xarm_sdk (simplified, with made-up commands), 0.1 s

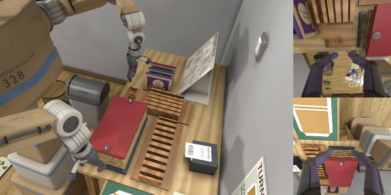R 414 -159 200, -1 16 -99, -100 -4 0, 49, tips 0 -33 146, 0 33 147. L 359 370 189, -6 0 -100, 2 -100 0, 26, tips 0 24 146, 0 -18 147. Base. Camera 680 -473 914, -19 69 -69, 94 32 6
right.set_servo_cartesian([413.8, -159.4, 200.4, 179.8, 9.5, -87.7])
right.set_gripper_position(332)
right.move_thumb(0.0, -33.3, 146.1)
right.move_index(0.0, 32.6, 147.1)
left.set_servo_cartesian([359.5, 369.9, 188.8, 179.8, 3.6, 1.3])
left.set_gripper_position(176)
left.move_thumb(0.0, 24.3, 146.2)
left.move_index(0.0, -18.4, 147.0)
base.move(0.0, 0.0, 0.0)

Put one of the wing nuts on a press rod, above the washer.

right.set_servo_cartesian([413.6, -159.2, 200.5, 179.8, 9.5, -87.7])
right.set_gripper_position(336)
right.move_thumb(0.0, -33.6, 146.2)
right.move_index(0.0, 32.9, 147.1)
left.set_servo_cartesian([354.6, 385.9, 187.1, 180.1, 2.5, 1.6])
left.set_gripper_position(123)
left.move_thumb(0.0, 21.3, 144.7)
left.move_index(0.0, -9.9, 144.0)
